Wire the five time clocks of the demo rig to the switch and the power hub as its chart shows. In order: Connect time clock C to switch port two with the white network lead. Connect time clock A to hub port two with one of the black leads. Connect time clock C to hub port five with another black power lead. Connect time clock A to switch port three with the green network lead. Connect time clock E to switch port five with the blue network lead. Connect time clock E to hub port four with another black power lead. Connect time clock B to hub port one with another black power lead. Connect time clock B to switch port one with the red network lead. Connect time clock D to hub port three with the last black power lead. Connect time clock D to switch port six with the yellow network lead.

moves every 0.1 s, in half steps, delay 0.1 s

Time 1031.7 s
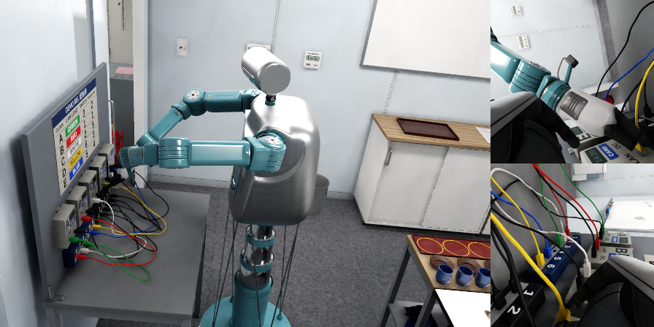C527 R385738636428570501499500400002t515535624i516560625m507545562e462668705 L395710626425558533460500408013t515473624i515433626m506456574e462648542

R493500499504496500500t503531485i506470485
R489500501506494499500t504537481i507465480
R484500504504494500500i508464480
R482500505503496501500t504536481
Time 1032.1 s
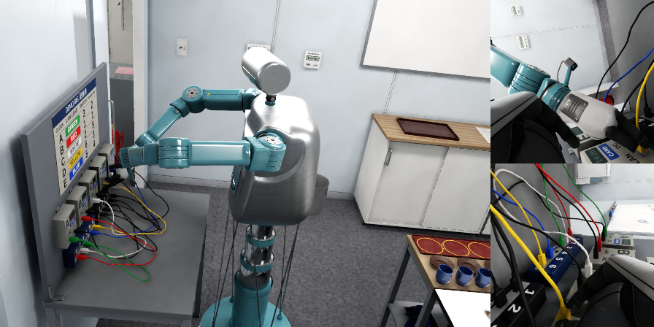C527 R384738636429570500502502400001t516536624i516559625m506545563e460664702 L395710626425558532460500408013t515473624i515433626m506456574e462648542

R481498506i508464479
R481498508
R481496508
R481498506
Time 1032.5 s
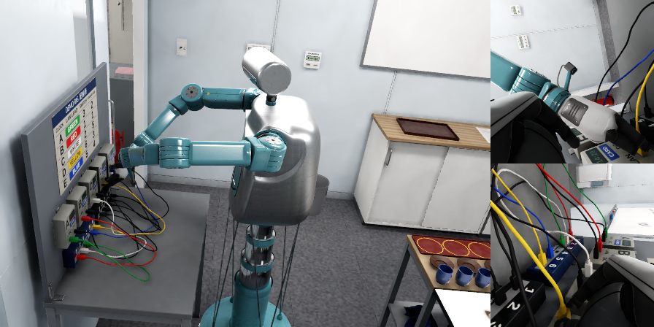C527 R383738636429570499504503400000t517537624i516559625m506545563e459660697 L395710626425557533460500408013t515473624i515433626m506456574e462648542

R483500502
R485500501
R484502504
R483502507
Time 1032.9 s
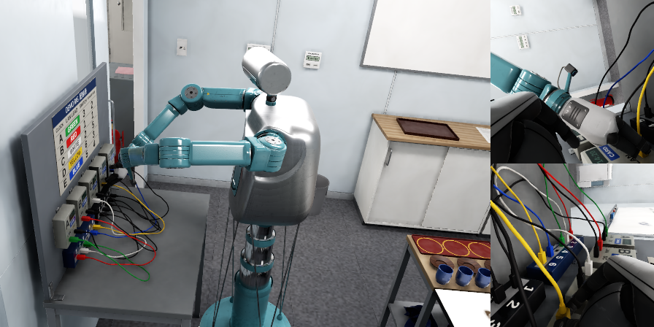C527 R382738636429570499504503400000t517536624i516559625m506545563e459659695 L395710626425557533460500408013t515473624i515433626m506456574e462648542

hold
Rt503537480i507465480
R489502504498504501500
R494502501498508501500
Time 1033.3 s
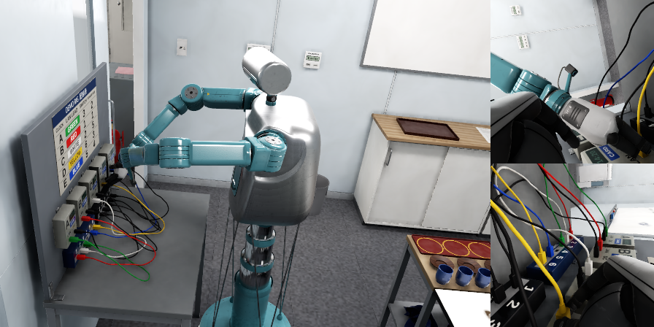C527 R382738636429570499503502400000t517537624i516559625m506545563e459660696 L395710626425557533460500408013t515473624i515433626m506456574e462648542

R496502497498510501500
R496502500496510502500
hold
R494500501
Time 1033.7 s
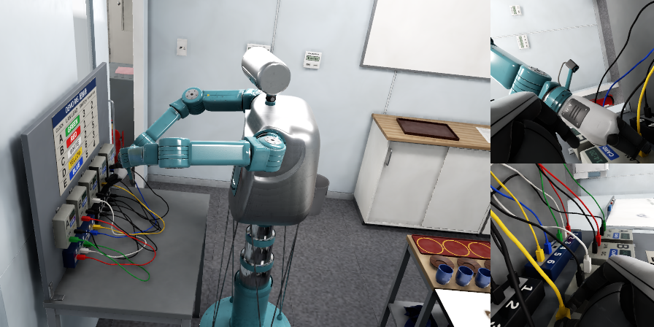C527 R383738636429570502498500400001t516536624i517559625m506545563e460665701 L395710626425558533460500408013t515473624i515433626m506456574e462648542

hold
hold
R496500502t503527488i504474488 L493504488499488498500
R498498501t501508497i501492497 L490508474499476498500
Rt500499500i500501500 L491510466501472497500
